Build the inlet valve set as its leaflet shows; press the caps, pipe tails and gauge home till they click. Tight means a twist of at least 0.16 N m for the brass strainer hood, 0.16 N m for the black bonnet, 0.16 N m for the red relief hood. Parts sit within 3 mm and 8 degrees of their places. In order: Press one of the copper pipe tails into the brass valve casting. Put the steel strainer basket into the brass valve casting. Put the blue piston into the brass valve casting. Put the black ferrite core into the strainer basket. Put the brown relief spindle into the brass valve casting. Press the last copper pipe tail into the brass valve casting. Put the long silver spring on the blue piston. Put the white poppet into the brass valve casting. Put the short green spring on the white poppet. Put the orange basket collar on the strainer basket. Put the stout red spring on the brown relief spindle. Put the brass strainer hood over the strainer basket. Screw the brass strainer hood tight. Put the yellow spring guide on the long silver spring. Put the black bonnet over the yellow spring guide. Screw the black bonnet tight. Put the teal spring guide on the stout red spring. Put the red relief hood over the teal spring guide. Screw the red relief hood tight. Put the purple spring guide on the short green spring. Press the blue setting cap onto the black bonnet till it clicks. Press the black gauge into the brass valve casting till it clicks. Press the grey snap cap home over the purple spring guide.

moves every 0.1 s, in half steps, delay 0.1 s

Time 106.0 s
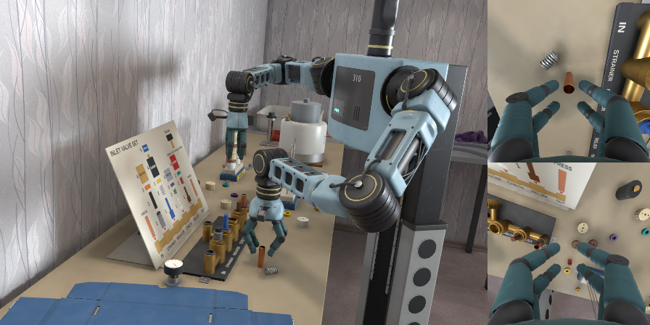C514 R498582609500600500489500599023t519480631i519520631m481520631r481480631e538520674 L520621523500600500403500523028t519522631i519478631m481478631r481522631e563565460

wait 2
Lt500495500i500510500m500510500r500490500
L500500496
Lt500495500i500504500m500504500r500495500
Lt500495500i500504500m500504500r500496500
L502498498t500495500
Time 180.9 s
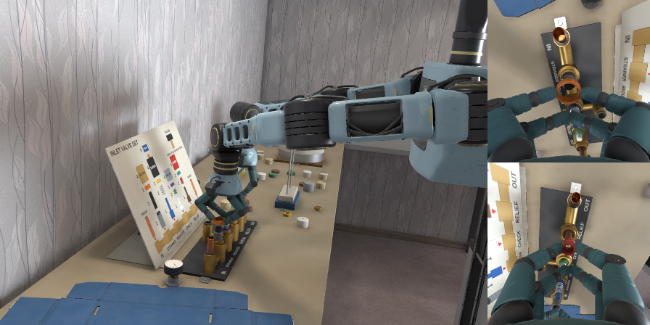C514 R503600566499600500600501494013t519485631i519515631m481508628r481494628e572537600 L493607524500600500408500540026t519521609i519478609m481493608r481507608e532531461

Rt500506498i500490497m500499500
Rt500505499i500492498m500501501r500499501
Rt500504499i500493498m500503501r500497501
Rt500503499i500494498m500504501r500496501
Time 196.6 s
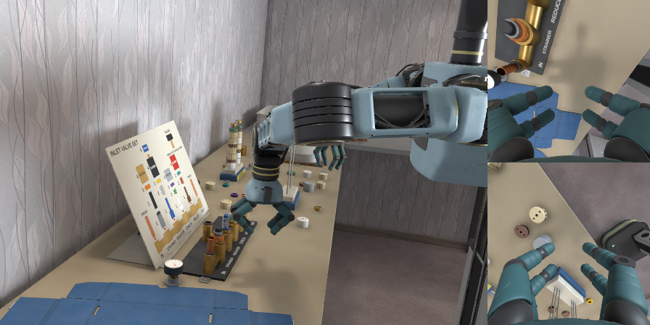C514 R585602671500600500562500422039t519473631i519528631m481527631r481473631e641517628 L515602501500600500599500515039t519527612i519473612m481473611r481527611e531521431

B502479510
B502473512
B503468514
B503464516
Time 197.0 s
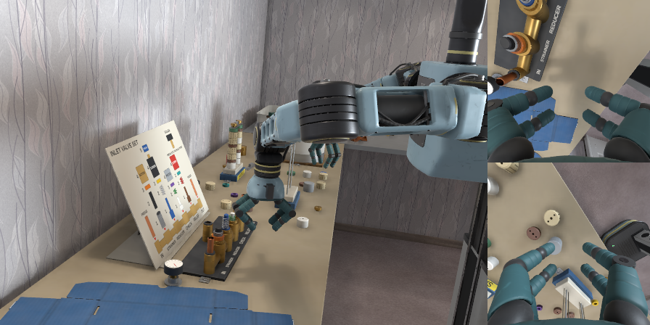C514 R581602681500600500565500424039t519473631i519528631m481527631r481473631e638517639 L517602508500600500598500518039t519527612i519473612m481473611r481527611e535521438

B503460518
B503456520
B504452522
B505448523
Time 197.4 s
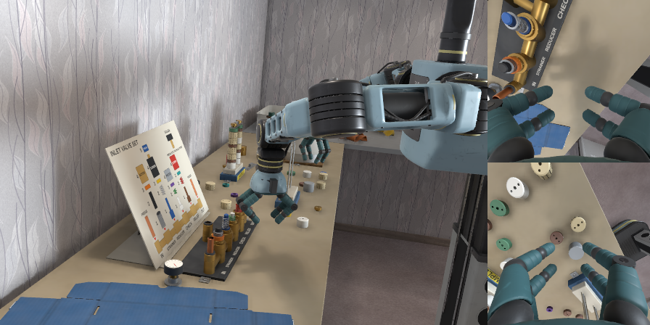C514 R573602696500600500569500428039t519473631i519528631m481527631r481473631e633517658 L519602520500600500597500524039t519527612i519473612m481473611r481527611e541521451

B505445525
B505443526
B506440527
B506438527
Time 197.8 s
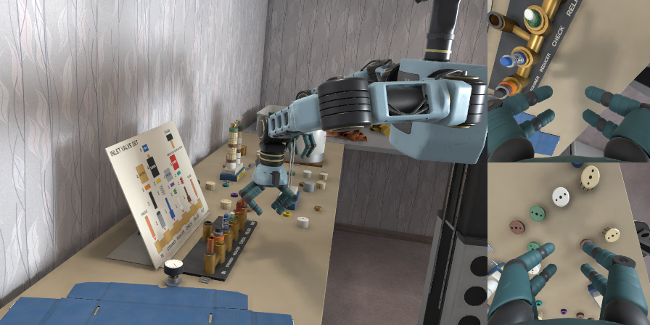C514 R561602716500600500575500433039t519473631i519528631m481527631r481473631e623517682 L521602536500600500595500532039t519527612i519473612m481473611r481527611e548521469

B506437528
B506437529
B506437529
B506437529
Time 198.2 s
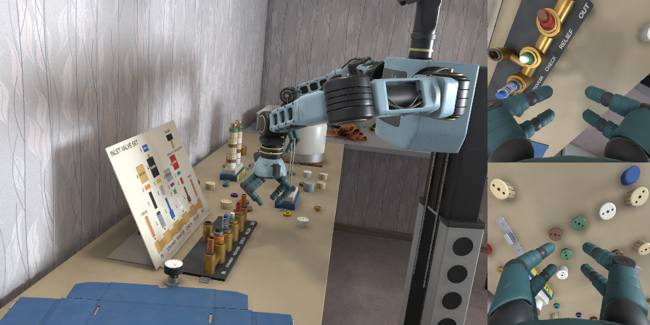C514 R546602736500600500580500440039t519473631i519528631m481527631r481473631e611517708 L521602554500600500592500540039t519527612i519473612m481473611r481527611e554521489

B506437528
B506438528
B506439527
B505441526
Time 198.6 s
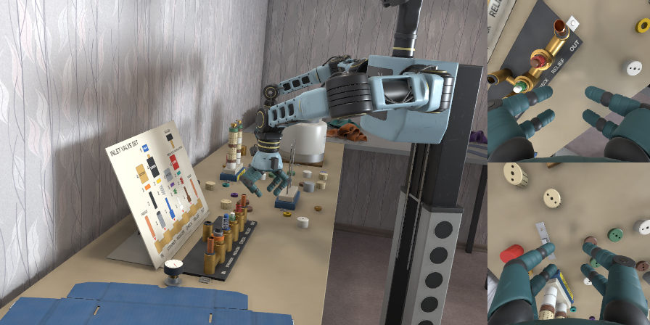C514 R530602755500600500585500447039t519473631i519528631m481527631r481473631e597517733 L520602572500600500588500547039t519527612i519473612m481473611r481527611e559521510

B505444525
B505447524
B504450523
B504454521
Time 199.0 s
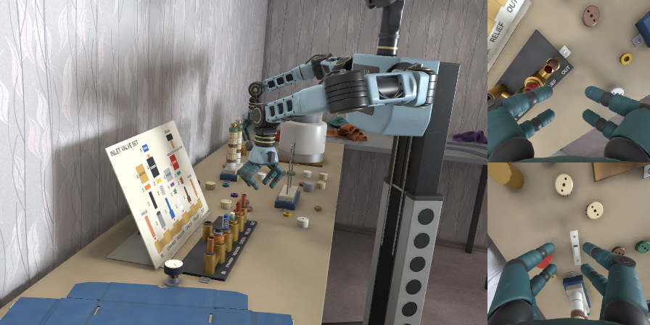C514 R514602770500600500588500453039t519473631i519528631m481527631r481473631e583517753 L518602587500600500585500553039t519527612i519473612m481473611r481527611e561521528

B504458519
B503462517
B502467515
B502472513
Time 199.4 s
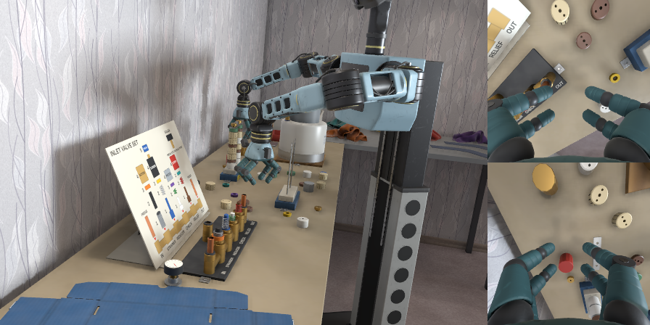C514 R503602781500600500591500458039t519473631i519528631m481527631r481473631e572517767 L516602597500600500582500558039t519527612i519473612m481473611r481527611e562521541

B502477510
B502482508
B501487506
B500492504
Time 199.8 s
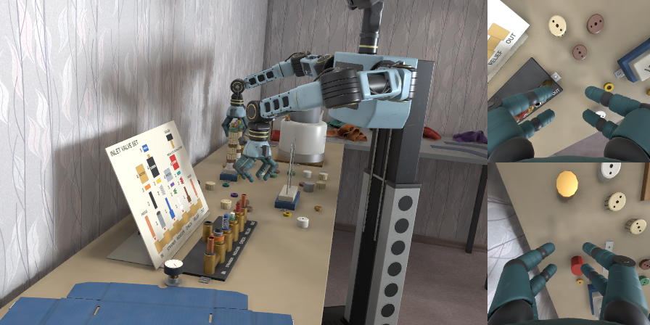C514 R496602785500600500592500460039t519473631i519528631m481527631r481473631e567517773 L515602602500600500580500560039t519527612i519473612m481473611r481527611e562521547

hold
hold
hold
hold
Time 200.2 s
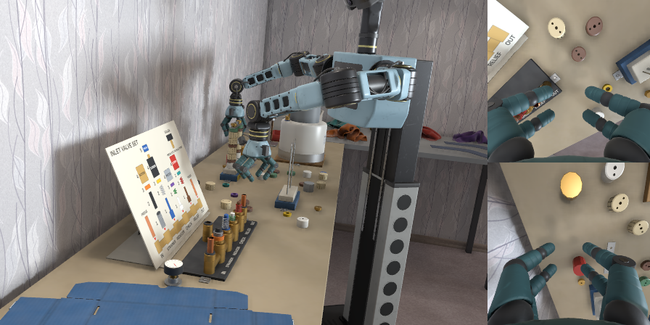C514 R496602786500600500592500461039t519473631i519528631m481527631r481473631e566517774 L515602603500600500580500560039t519527612i519473612m481473611r481527611e562521548

hold
hold
hold
hold
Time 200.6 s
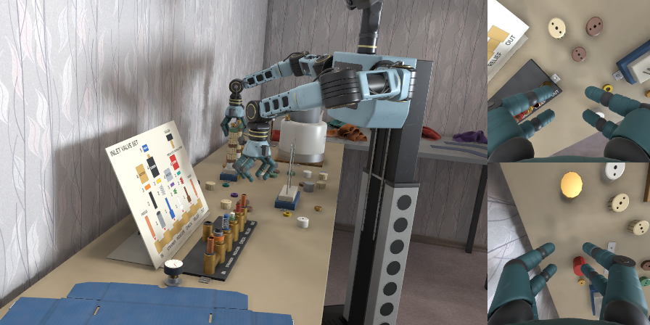C514 R496602786500600500592500461039t519473631i519528631m481527631r481473631e566517774 L515602603500600500580500560039t519527612i519473612m481473611r481527611e562521548

hold
hold
hold
R512502520 L528512498t500499500i500501500m500501500r500499500
R520508542 L556526496t500497499i500504499m500504499r500496499
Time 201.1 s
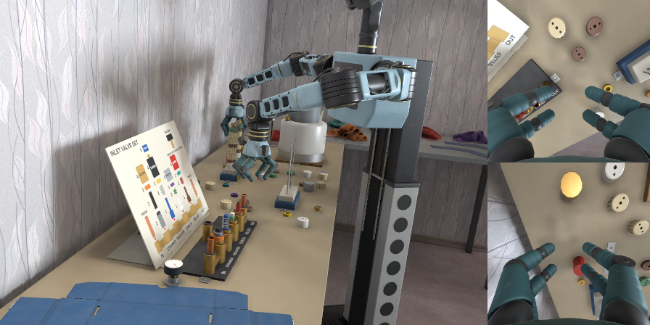C514 R496602786500600500592500461039t519473631i519528631m481527631r481473631e566517774 L516603603500600500580500560038t519527612i519473612m481473611r481527611e562522548

R532514568 L594548493t500499499i500501499m500501499r500499499
R540520584 L624562491t500498499i500503498m500504498r500496498
R542524588 L638572493t500501500i500498500m500499500r500501500
R538526582 L638574493i500499499r500501500
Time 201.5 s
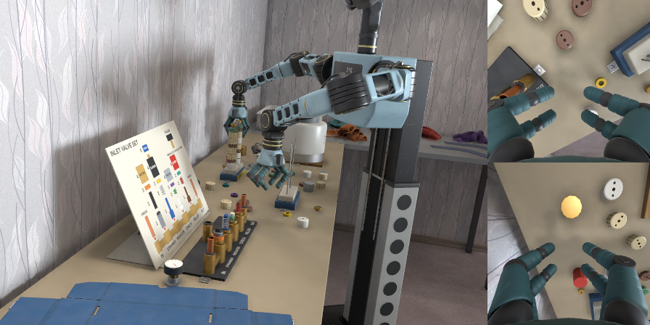C514 R501605798500600499592500460039t519473631i519528631m481527631r481473631e566517774 L532611602499600499580501560034t519525611i519475611m481476610r481524610e568525542

R530528568 L614570495502500498500t500501500
R522528550 L584560496
R514526530 L550548498m500499500
R508522514 L528536498
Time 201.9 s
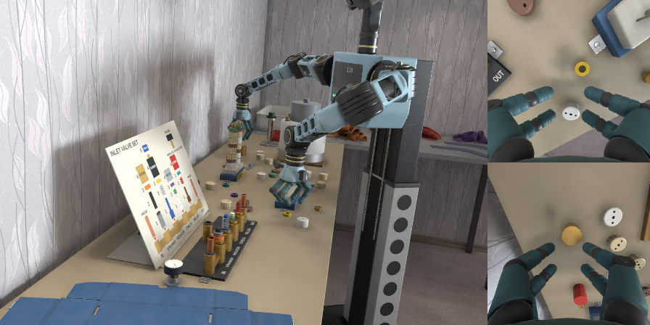C514 R505610807500600499592500460039t519473631i519528631m481527631r481473631e564519773 L547621601500600500580500560036t519526611i519474610m481474611r481526610e573530539

R506514506 L514522498
hold
hold
hold
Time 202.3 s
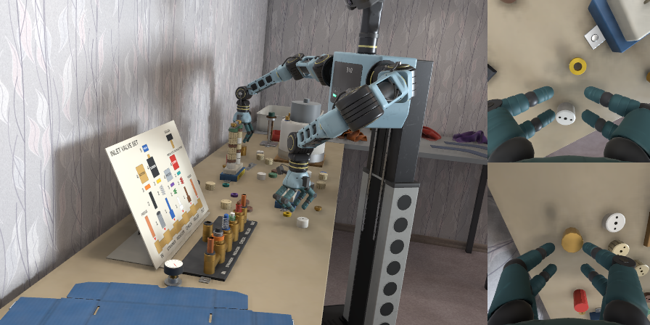C514 R506612808500600500592500460039t519473631i519528631m481527631r481473631e563520773 L548624601500600500580500560036t519526611i519474610m481474611r481526610e574532539

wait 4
R502498498
R502498496
hold
hold
hold
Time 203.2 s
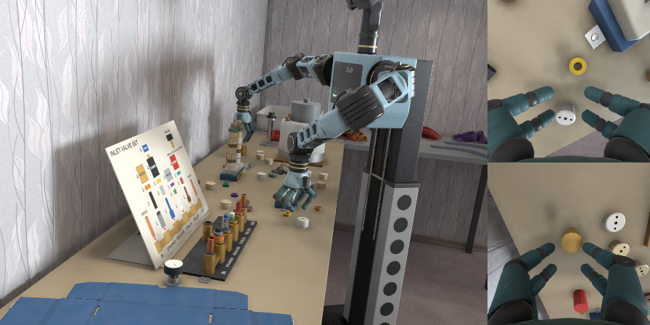C514 R506612808500600500592500461039t519473631i519528631m481527631r481473631e563520773 L548624601500600500580500560036t519526611i519474610m481474611r481526610e574532539

R512504506 L500514512
R518514512 L498528526
R520526514 L498538534
R514536508 L498540534
R508536504 L500536526
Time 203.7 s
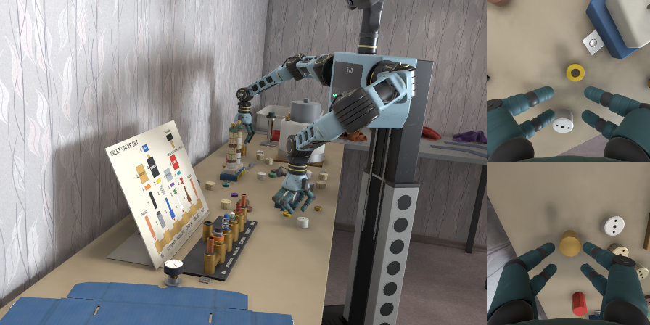C514 R508615809500600500592500460039t519473631i519528631m481527631r481473631e562521773 L548628605500600500580500560036t519526611i519474610m481474611r481526610e570535543

R506532500 L500532518
R504524500 L502526510
R504518498 L502520504e490508514
hold
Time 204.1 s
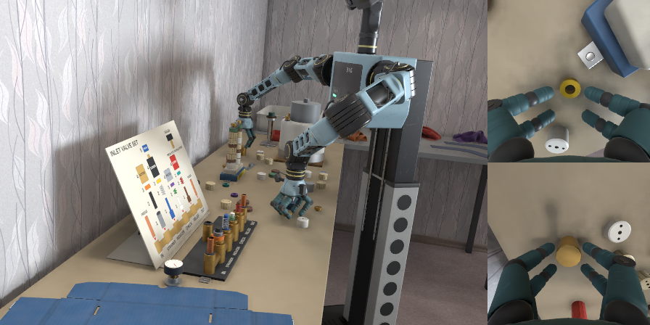C514 R508620810500600500592500461039t519473631i519528631m481527631r481473631e560523772 L547633608500600500580500560036t519526611i519474610m481474611r481526610e568538546

R502506498 L502506500
L502504500500502500500
Lr500501500
hold
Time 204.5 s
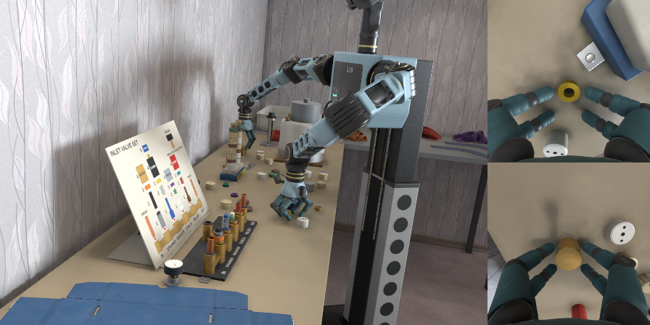C514 R508621810500600500592500461039t519473631i519528631m481527631r481473631e560524772 L547634608500600500580500560036t519526610i519474610m481474610r481525610e568538546

hold
hold
R502498500t500510500i500489500m500490500r500510500 Lt500496499i500504499m500504499r500496499
R504498502t500511497i500483495m500484496r500517496 L502504498500498500500
Rt500504500i500496500m500497500r500503500
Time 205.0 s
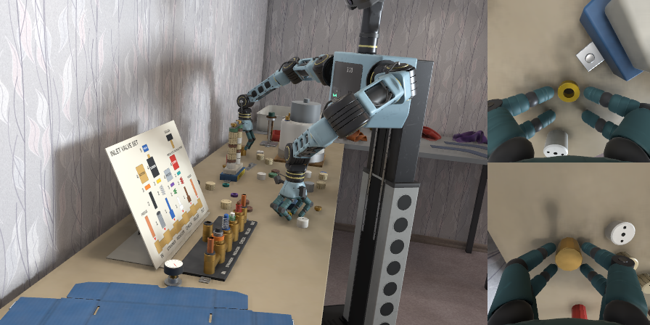C514 R508621810500600500592500460025t519479631i519521631m481520630r481480631e560524771 L547634608500600500580500559031t519523609i519476609m481476609r481524609e567538546

Rm500497500r500503500 Lt500495500i500505500m500505500r500495500
Rt500515495i500478491m500480492r500521491 Lt500495500i500505500m500505500r500495500
R502496498t500531484i500456472m500458473r500543472 Lt500495500i500505500m500505500r500495500
Rt500534480i500453465m500455466r500546465 Lt500501500i500500501m500505500r500495500
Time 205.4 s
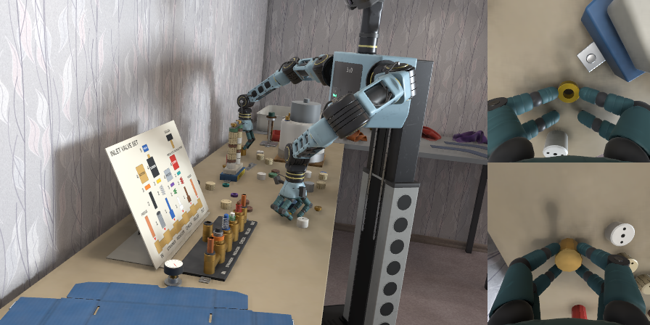C514 R508622810500600500592500461018t519483630i519517630m481516629r481484629e560524772 L547634608500600500580500560022t519519609i519480609m481481609r481519609e568538546

Rt499526486i500461474m500463475r500538475 Lt500501500i500499500m500505500r500495500
Rt499523489i500464477m500466478r500534478 Lm500505500r500495500
R502492496t498522489i500465478m500467479r500533479 L504496498m500505500r500495500
R504472488500496500500t498521490m500468480r500532480 L504476494500494500500m500505500r500495500
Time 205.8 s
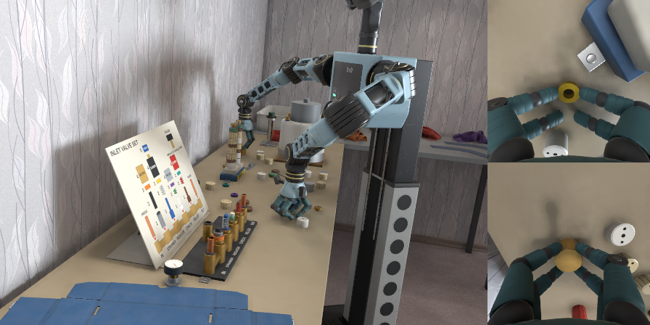C514 R508621810500600500592500461017t520484629i519517630m481515629r481485629e560524772 L547634608500600500580500560024t519520609i519480609m481487609r481513609e568538546

R506448472500490500500 L504452484500484500500m500505500r500495500
R510422442500474500500 L504428462500458500500m500505500r500495500
R514402410500460500500t499523489i500463476m500466478r500534478 L504416438500432500500m500505500r500495500
R517392384500446500500t499525487i500460473m500463474r500537475e588436514 L506414422500412500500m500505500r500495500
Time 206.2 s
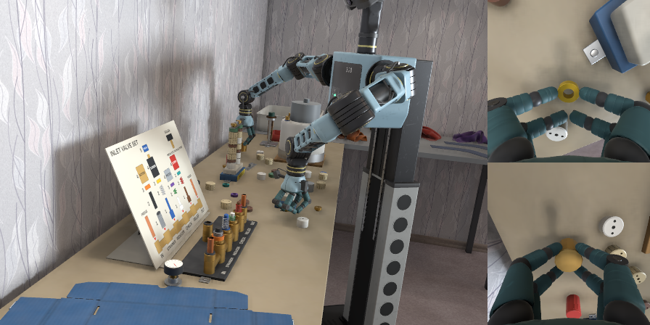C514 R509612804500600500595500470017t520484629i519517630m481515629r481485629e568516774 L547625603500600500568500573024t519520609i519479609m481492609r481508609e572534541

R519390368500440500500t499526486i500460471m500462473r500538473e580442508 L506416416500402500500t500498499i500503499m500501499r500499499
R517394362500436500500t498525487i500460472m500463474r500537474 L506420412500398500500t500497499i500505498m500502498r500498498
R519398360500436500500i500460473 L506424414500398500500
R521398358498434500500 L504428416500402500500t500497499
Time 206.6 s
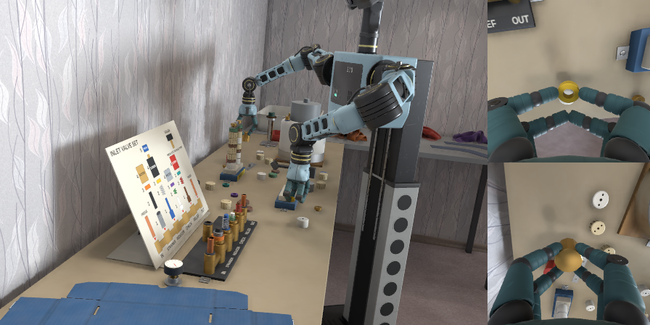C514 R511596783500600501600500503016t520484629i519517630m481515629r481485629e580507775 L548613590500600501522500598022t519519609i519481609m481493609r481507609e586527531

R525398356498434498500 L506434420498408500500
R527398356498434498500i501461473m501464475r501537475 L504446434498426500500
R529400356498434498500e528488496 L504460452498446500500
R533402358498434500500e522496496 L502478472500468500500
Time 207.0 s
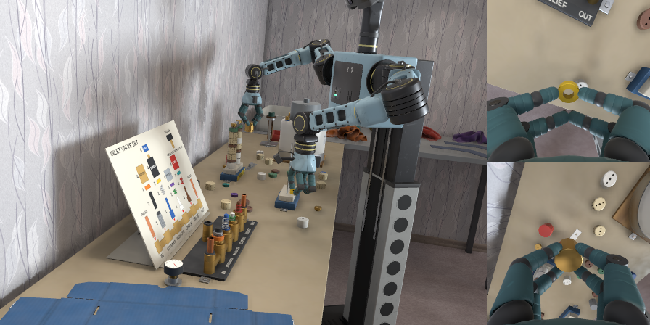C514 R515580761500600501593500537017t520484629i519517630m481515629r481485629e587502774 L548604579499600500479500598021t519518609i519481609m481493609r481507609e598524526

R537404360498432498500e512502500
R541410358498432498500e496508502
R541420354500430498500e472516506
R533444344498426498500e434534508
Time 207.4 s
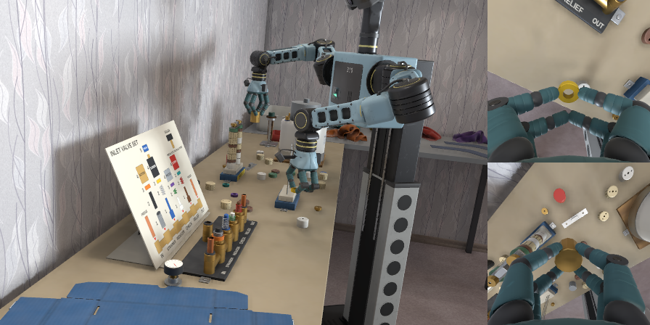C514 R520566739500600501574500567017t520484629i519517630m481515629r481485629e587503774 L548602578500600500472500596021t519518609i519481609m481493609r481507609e600523526

R521468338498422498500
R507494332498420498500 L502498500
R495514330498420498500 L502498500
R487530330498422500500
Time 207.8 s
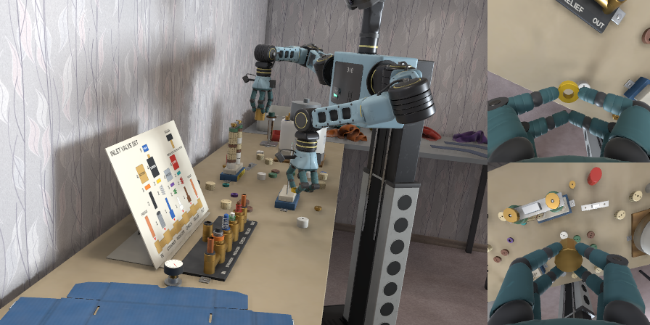C514 R521563714500600502540498592017t520484629i519517630m481515629r481485629e567512774 L549602578500600500472500596021t519518609i519481609m481493609r481507609e600523526

R481540332496424500500
R481546332496424500500t498524488i501461473m501463474r501536475
R481550332498424500500
R483550332498424500500e373582357
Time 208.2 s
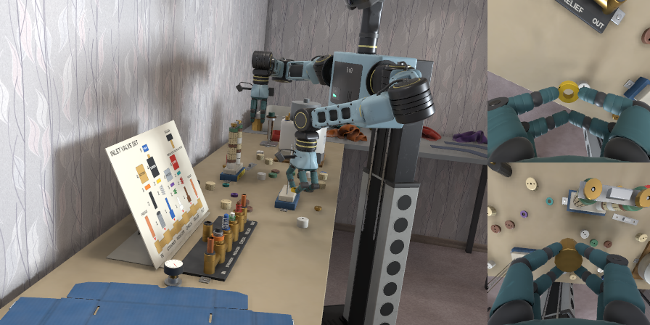C514 R518570688501600501500499600017t519484629i519517630m481515629r481485629e540530759 L548602578500600500472500596021t519518609i519481609m481493609r481507609e600523526

R485548332498424500500e391552351
R487544332498422500500e409530353
R489542332498422502500e425520350
R493540332498422502500i501461472m501463474r501537475e441514344
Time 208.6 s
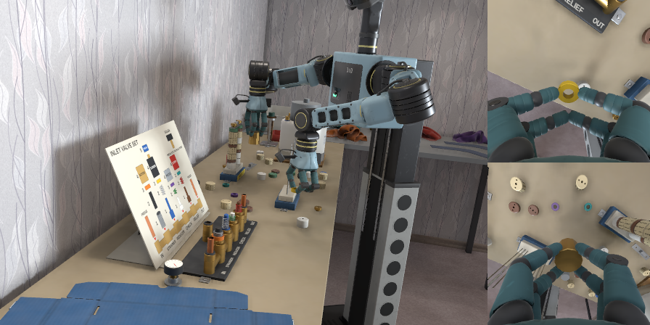C514 R515578662501600501460500592017t519484629i519517630m481515629r481485629e524537736 L549602578500600500472500596021t519518609i519481609m481493609r481507609e600523526

R497538332498422502500i501461472m501463474r501537475
R499536332498422502500i501461473m501463474r501537475
R501536334498422502500i501461473m501463474r501537475
R503540344498428500500i501461473m501463474r501537475
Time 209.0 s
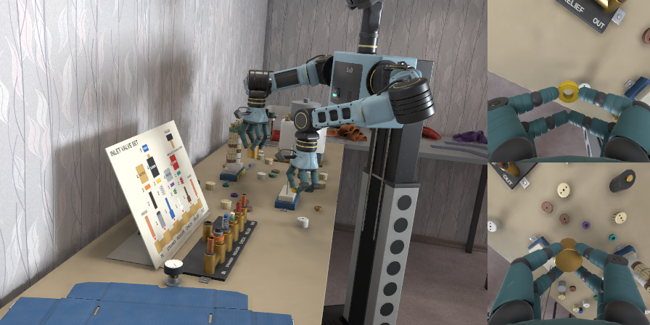C514 R514584636501600501426500567016t519484629i519516630m481515629r481485629e518539711 L549602577500600500472500596021t519518609i519481609m481493609r481507609e600523526

R505542362498434500500i501461473m501463474r501537475
R505540400496452500500i501461473m501463474r501537475
R502534438496468502500i501461473m501463474r501537475
R500522472i501461473m501463474r501537475
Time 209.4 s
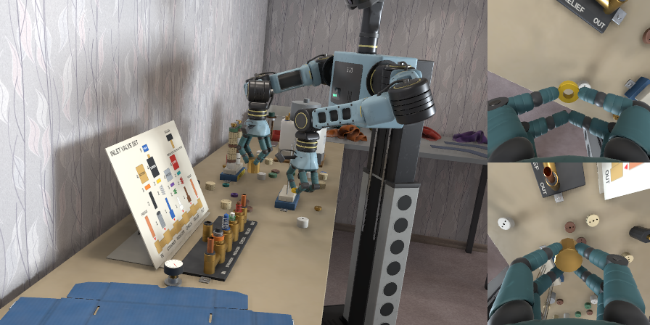C514 R514590617501600502410500543016t519484629i519516630m481515629r481485629e519539693 L549602577500600500472500596021t519518609i519481609m481493609r481507609e600523526

R500512490i501461473m501463474r501537475
Ri501461473m501463474r501537475
Ri501461473m501463474r502537475
Ri502461472m502463474r502537475
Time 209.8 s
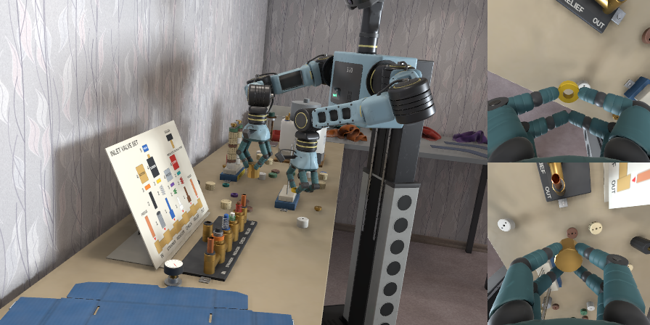C514 R514592615500600501408500540016t519484629i519516630m481515629r481485629e519539692 L549602577500600500472500596021t519518609i519481609m481493609r481507609e600523526

Ri502461473m502463474r502537475
Ri502461473m502463474r502537475
Ri502461473m502463474r502537475
R500498504i502461473m502463474r502537475
R500498506i502461473m502463474r502537475 L500498504
Ri502461473m502463474r502537475
Ri502461473m502463474r502537475
Ri502461473m502463474r502537475
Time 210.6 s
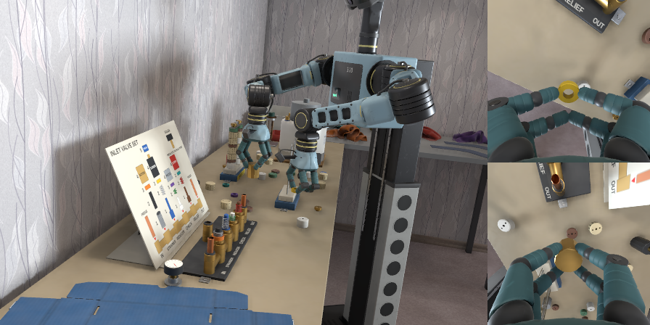C514 R514592616500600501408500540016t519484629i519516630m481515629r481485629e519539692 L548602578500600500472500596021t519518609i519481609m481493609r481507609e600523526

Ri502461473m502463474r502537475
Rt498524489i502461473m502463474r502537475
Ri502461473m502463474r502537475
Ri502461473m502463474r502537475 B501501500
Ri502461473m502463474r502536475 B503506500
Rt498523489i502462474m502464475r502536476 L502500502 B508515500
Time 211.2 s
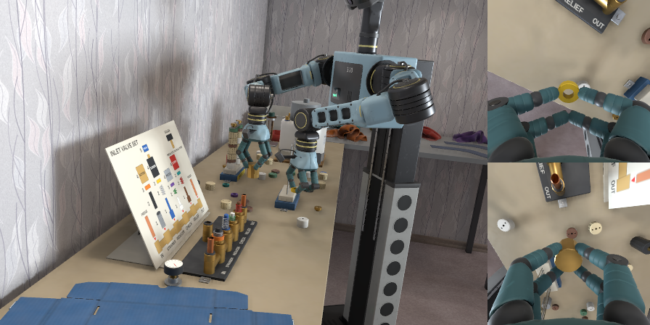C514 R514592616500600500408500540017t519483629i519516630m481515629r481485629e519539691 L548602577500600500472500596021t519518609i519481609m481493609r481507609e599523525

Ri502462474m502464475r502535476 B513525500
R500500494i502462474m502464475r502535476 B518533500
Ri502462474m502464475r502535476 B521540500
Ri502462474m502464475r502535476 B525547500
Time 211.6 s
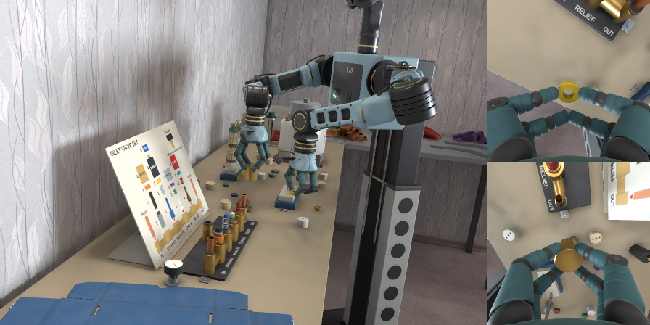C514 R511592603500600500408500540017t519483629i519516630m481515629r481485629e516539677 L545602565500600500472500596021t519518609i519481609m481493609r481507609e596523511

Ri502462474m502464475r502535477 B527552500
Ri502462474m502464475r502535477 B530556500
Ri502462474m502464475r502535477 B531559499
Ri502462474m502464475r502535476 B532560499
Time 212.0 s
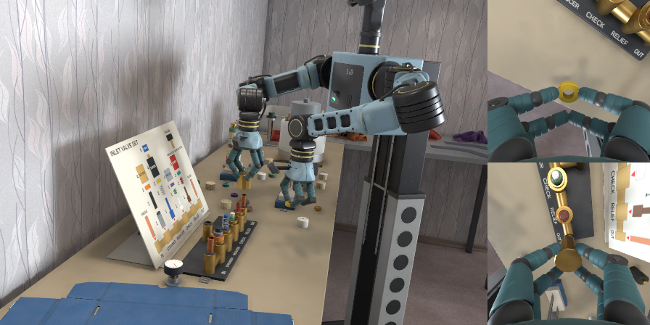C514 R505592578500600500408500540017t519483629i519516630m481515629r481485629e510539651 L540602540500600500472500596021t519518609i519481609m481493609r481507609e590523485

Ri502462474m502464475r502535477 B532560500
Ri502462474m502464475r502535477 B532559500
Ri502462474m502464475r502535477 B530557500
Ri502462474m502464475r502535477 B528553500
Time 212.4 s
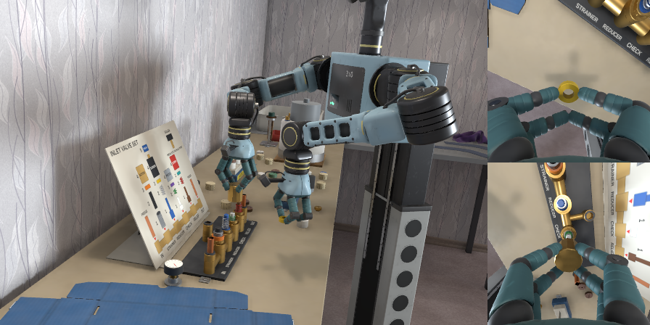C514 R498592550500600501409500540017t519483629i519516630m481515629r481485629e503539623 L533602511500600500472500596021t519518609i519481609m481493609r481507609e584523457

Ri502462474m502464475r502535477 B525548500
Ri502462474m502464475r502535477 B522541500
Ri502462474m502464475r502535477 B518534500
Ri502462474m502464475r502535477 B514526500
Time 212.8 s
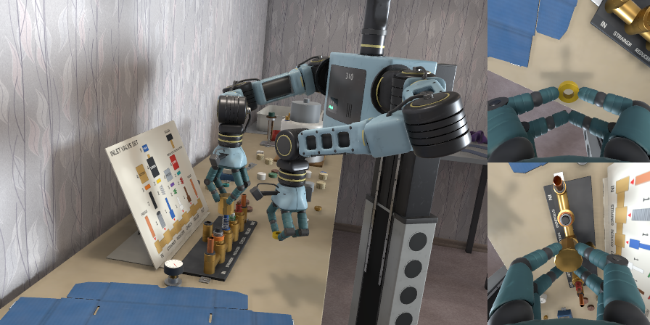C514 R494592528500600501409500540017t519483629i519516630m481515629r481485629e499539603 L528602490500600500472499596021t519518609i519481609m481493609r481507609e579523437

Ri502462474m502464475r502535477 B509518500
Ri502462474m502464475r502535477 B505509500
Ri502462474m502464475r502535477
Ri502462474m502464475r503535477
